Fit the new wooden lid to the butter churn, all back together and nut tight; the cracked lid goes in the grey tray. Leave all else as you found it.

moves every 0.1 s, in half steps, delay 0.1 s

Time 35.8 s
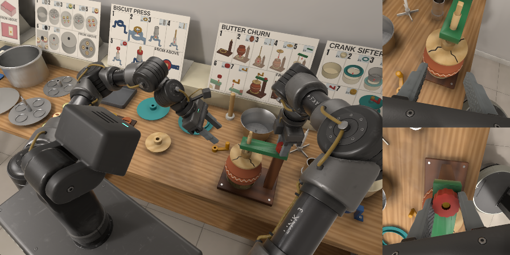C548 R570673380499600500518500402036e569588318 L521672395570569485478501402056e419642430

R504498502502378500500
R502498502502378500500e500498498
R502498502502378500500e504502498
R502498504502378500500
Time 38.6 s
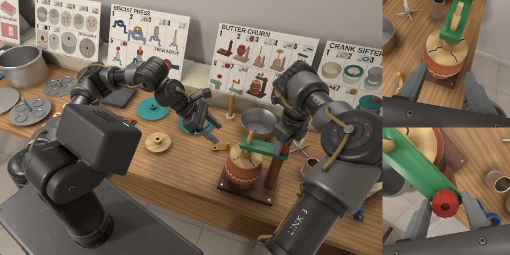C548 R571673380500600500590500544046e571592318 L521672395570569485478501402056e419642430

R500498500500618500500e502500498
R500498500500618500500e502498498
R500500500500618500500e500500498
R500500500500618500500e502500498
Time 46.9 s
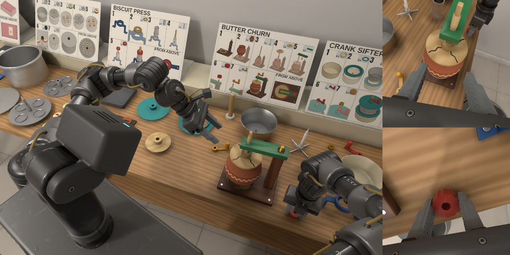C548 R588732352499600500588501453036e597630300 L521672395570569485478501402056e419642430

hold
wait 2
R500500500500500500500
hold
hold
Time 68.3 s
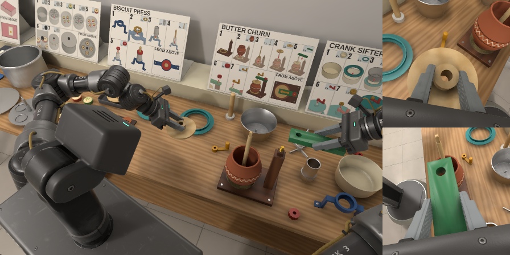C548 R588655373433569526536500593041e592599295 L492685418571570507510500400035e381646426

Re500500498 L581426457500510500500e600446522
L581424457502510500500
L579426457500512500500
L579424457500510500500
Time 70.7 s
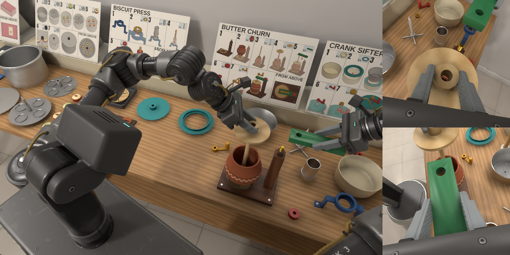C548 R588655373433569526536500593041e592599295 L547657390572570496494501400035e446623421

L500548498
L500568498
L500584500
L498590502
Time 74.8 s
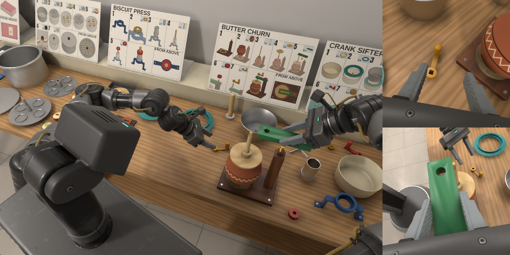C548 R561655376433570525536501593041e595601290 L518715421570571512518500402056e409663427

R460518502 L486542525502494500500
R482506499
hold
hold
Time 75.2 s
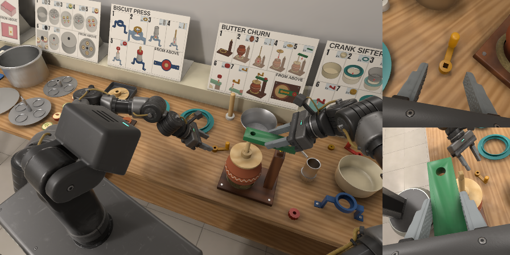C548 R556657377433569526536501593041e596604290 L516720424569571515520501402056e406665426

hold
L500500500
R498500502
R499502520
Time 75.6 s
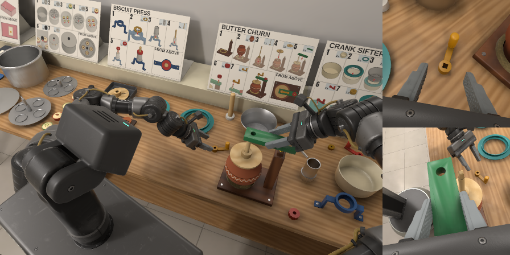C548 R556657377432569526536501593041e596604290 L516720424569571515520501402056e406665426

R502506540502498500500
R503510548
R500514540
R499516522
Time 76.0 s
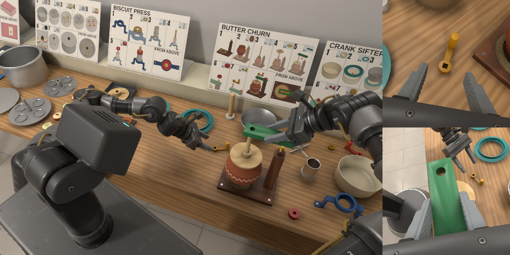C548 R556658384432569525535500594041e593604296 L516720424569571515520501402056e406665426

R500518508
R502522500
R500526498
R500536500500500498500
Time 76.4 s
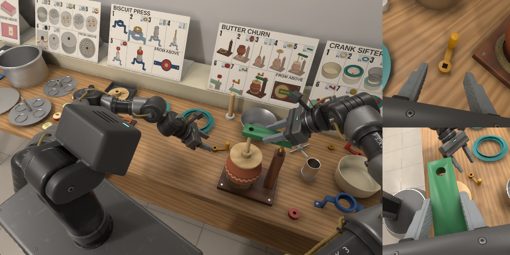C548 R557662385432569526535500594041e593606299 L516720424569571515520501402056e406665426

R500546500
R500546498
R502538498
R502530498
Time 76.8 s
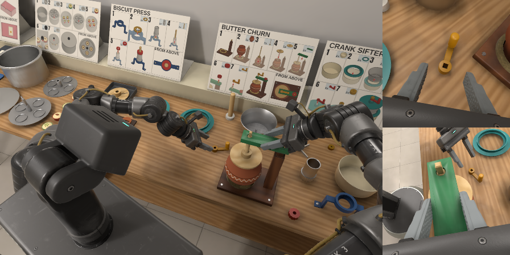C548 R556671385433570526535500594041e594610300 L516720424569571515520501402056e406665426

R500526500
R498524500
R498522500
R498514500
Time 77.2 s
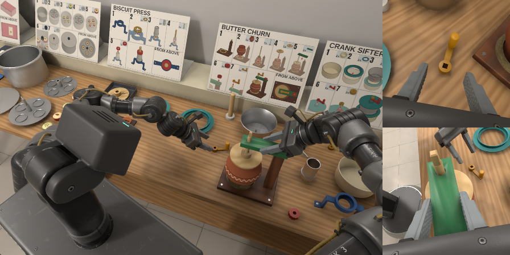C548 R557676385433570526536500593041e594613300 L516720424569571515520501402056e406665426

hold
hold
R498502500500500500515
hold
hold
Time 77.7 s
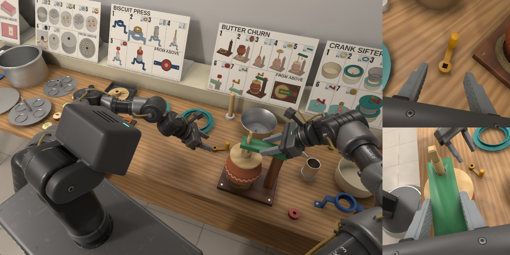C548 R557677385433570526536500593041e595614301 L516720424569571515520501402056e406665426

R500498500
R506490498
R518470493
R531448488496508498500
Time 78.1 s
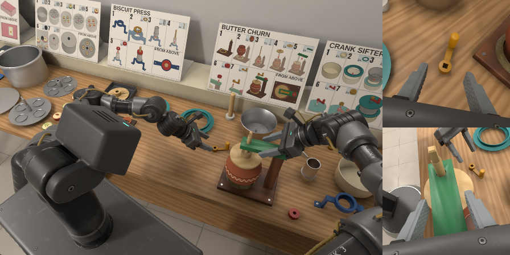C548 R557677385433570526535500594056e595614301 L516720424569571515520501402056e406665426

R541428483488524495500
R548424473477542491500
R557432454471556488500
R563470442467562486500
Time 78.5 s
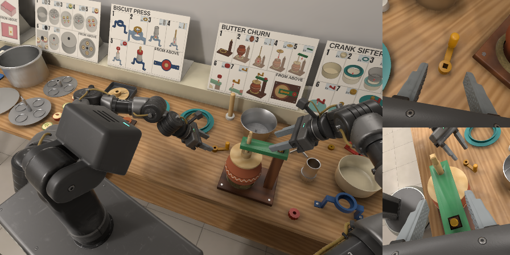C548 R564665382439574530549506587056e595606294 L516720424569571515520501402056e406665426

R558532440465564486500
R549586447465564488500
R539612455465564486500
R534618460465564486500
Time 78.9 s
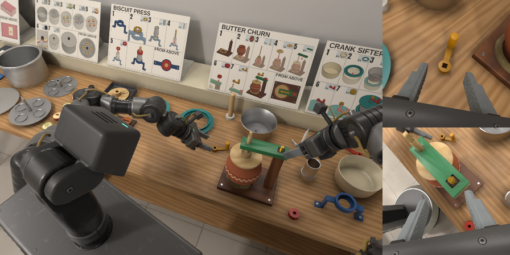C548 R576671369462587533585518550056e599605282 L516720424569571515520501402056e406665426

R528618462465564486500
R528620462467564486500
R528620464467562486500e496536540
R528620464465562486500
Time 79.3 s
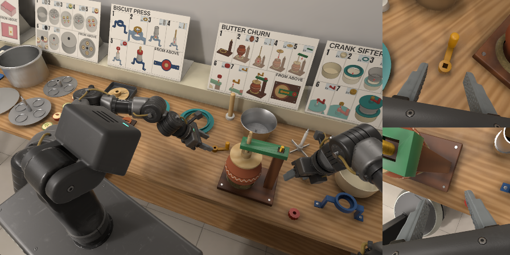C548 R581691363481595525598517511056e600611285 L516720424569571515520501402056e406665426

R526616462465562486500
R524602464469556486500
R522582467477546487500
R516554475483532491500
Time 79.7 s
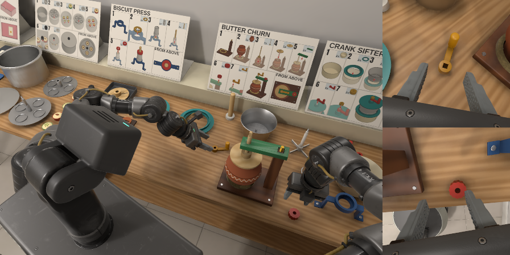C548 R587716355497600505593505463056e598622297 L516720424569571515520501402056e406665426

R509526485
R502506498
R500500500500500500500
hold
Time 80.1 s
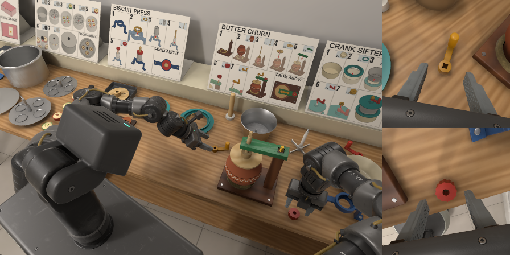C548 R589721352500600500589500454056e598624299 L516720424569571515520501402056e407665426

R500502500 L502502500
R500514500 L510514501498498500500
R500528500 L520530505
R500538500 L524540507
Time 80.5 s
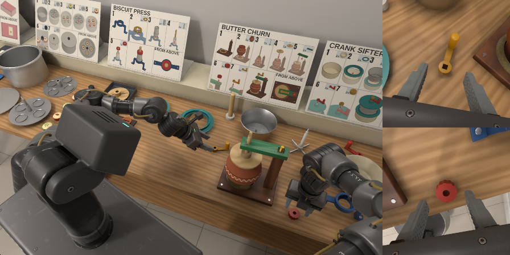C548 R588724352500600500589500454056e598626299 L518722424569571515521500402056e408667425

R500540500 L526542506
R498538498 L524536505
R500530500 L520528505500498500500
R500520500 L512516503
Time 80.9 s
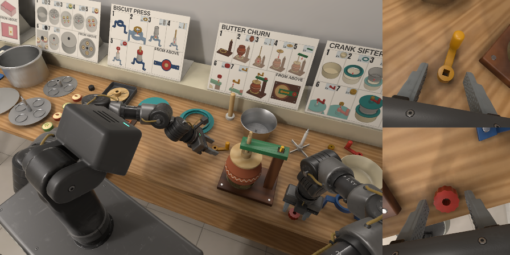C548 R588731352500600500589500454056e597630300 L523729425569571514521500402056e412671424

hold
hold
L500500498
hold
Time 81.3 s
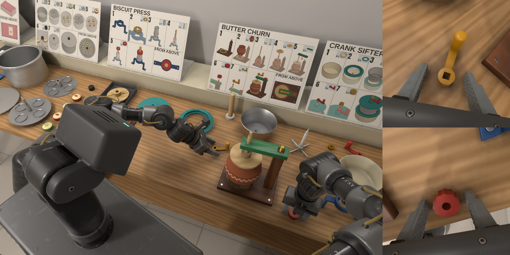C548 R588733352500600500589500454056e597632301 L524731426569571515522500402056e414672423

R500500500500500500460 L500500500500500500460
R500500500500500500460 L500500500500500500460
R500500500500500500460 L500500500500500500460
R500498498500500500463 L500500500500500500460
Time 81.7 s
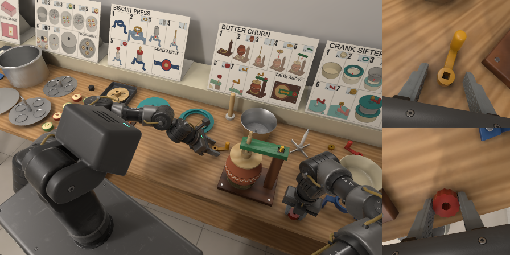C548 R588733352500600500589500454036e597632301 L524731426569571515522500402047e414672423

L500500500500500500460
R500500500
hold
hold
R500488500 L500486500
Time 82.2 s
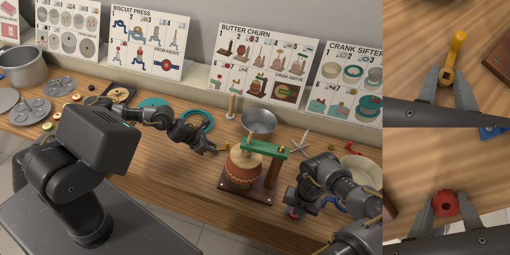C548 R588733352500600500589500454036e597632301 L524731426569571515522500402023e414672423

R500466498500496500500e500470496 L500462498498502500500
R502438496500482500500 L498430492498506500500
R505416492500456500500 L495400480500514502500
R505402488500436500500 L492384466500520502500
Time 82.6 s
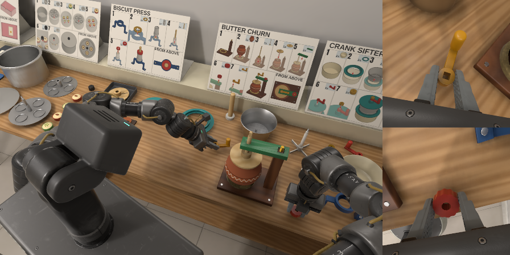C548 R589722352500600500594500466036e598624298 L523719424569571512518499402023e413665426

R505396490500424500500 L491376456500524500500
R502394494500422500500 L489376449500524500500
R498394502500422500500 L487378445500524500500
R493394512500422500500 L486380443498524502500
